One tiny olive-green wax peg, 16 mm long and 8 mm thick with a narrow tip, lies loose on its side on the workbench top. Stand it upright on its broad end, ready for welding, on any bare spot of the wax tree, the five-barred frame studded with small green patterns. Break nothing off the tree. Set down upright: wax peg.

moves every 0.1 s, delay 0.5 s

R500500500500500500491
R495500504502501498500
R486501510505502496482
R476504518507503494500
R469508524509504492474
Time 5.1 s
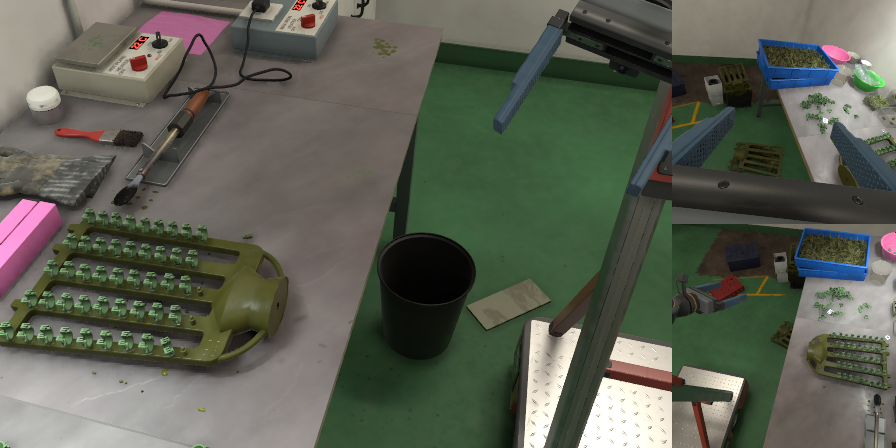C544 R553595374444548432420491559128e685511407

R463513529511506491500
R458517531512508491491
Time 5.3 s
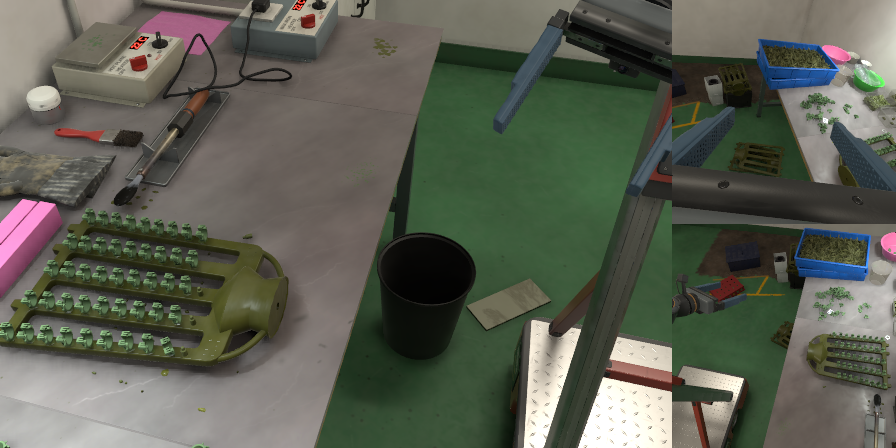C544 R553595374444548432420491559128e685511407

R456521533513510492500
R457524532512510494491
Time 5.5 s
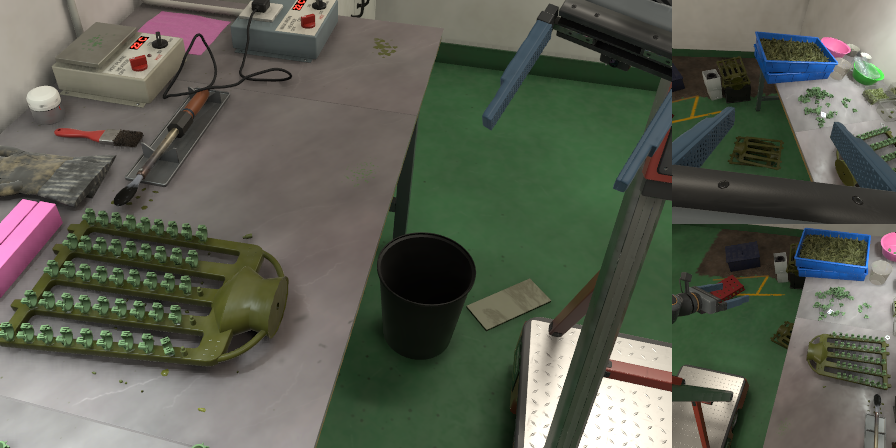C544 R551596376445551434420491560128e683511407

R458526532511510495500
R458528532510509496492
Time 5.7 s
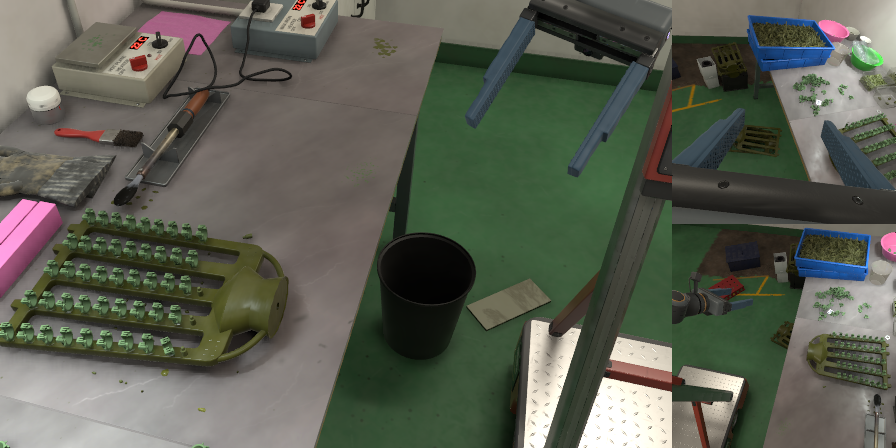C544 R543598382447560441422492562102e677510408

R459529531508508497500
R460531530506507497491
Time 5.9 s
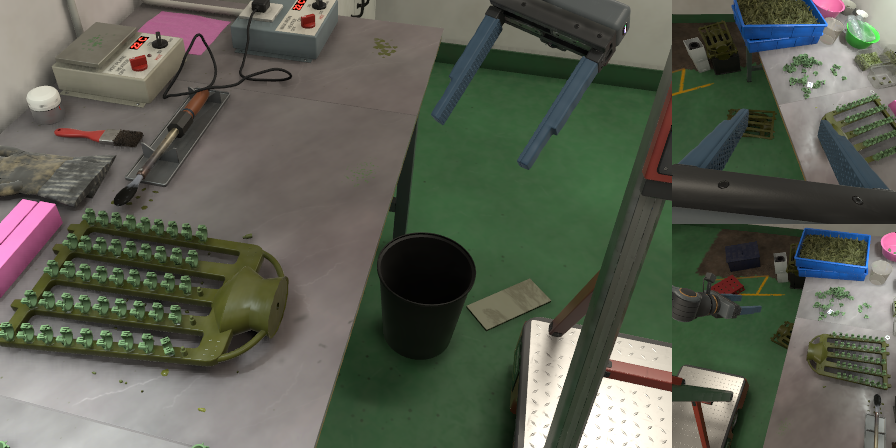C544 R534602389448569449425492566093e668509410

R462532529504507497500
R463533528503506497491
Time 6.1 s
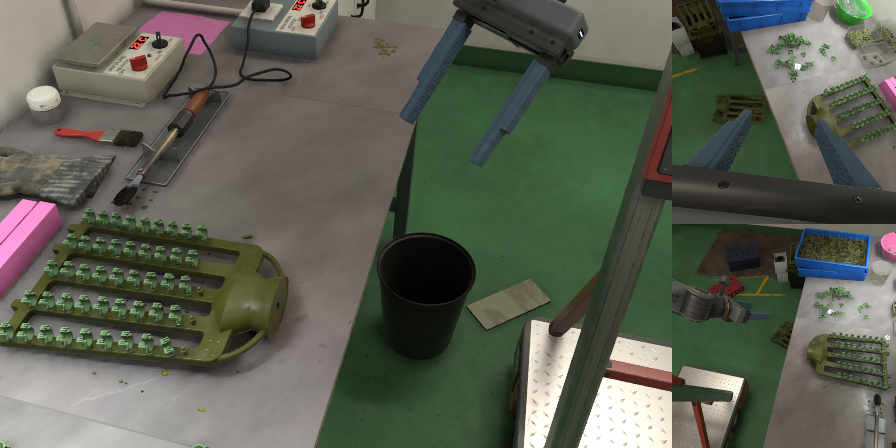C544 R525607396448575459429489570084e659509411

R464533528503506496500
R463534528504507496491
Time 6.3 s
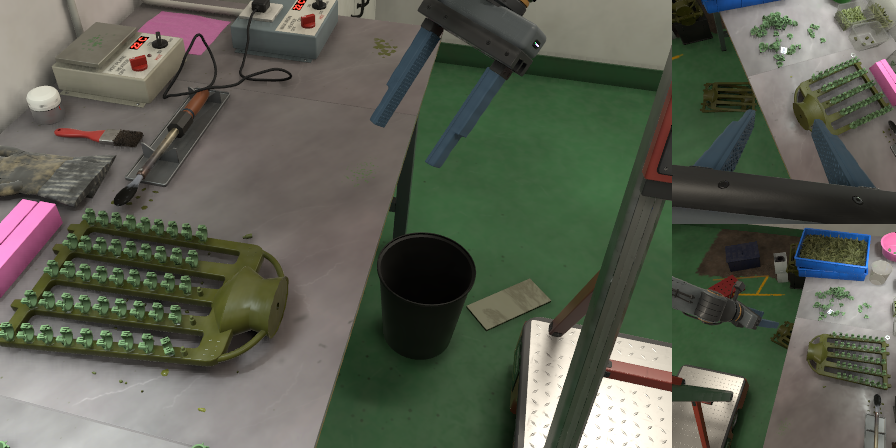C544 R516613402448579467433487573076e650510412

R464535527503507496500
R466536526502506496492
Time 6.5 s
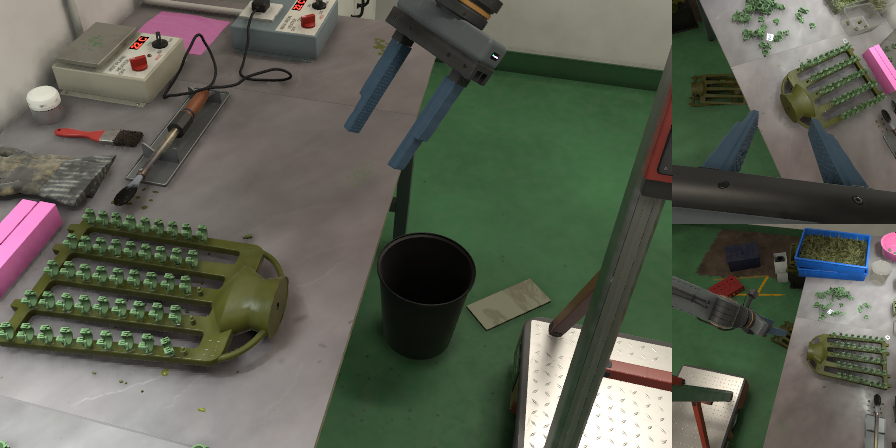C544 R510617407449581471435486575067e640512414

R466537526501506494500
R467538525501506491491
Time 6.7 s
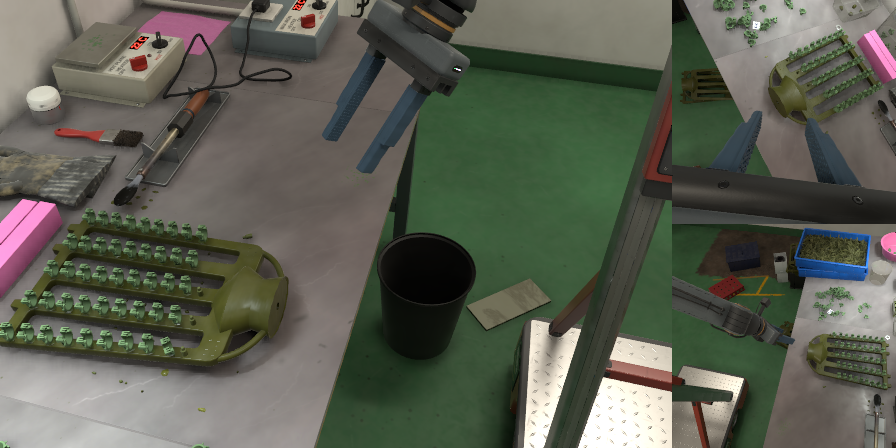C544 R500626414450583476439486578058e630515416

R468539524501506489500
R469540523500506486500
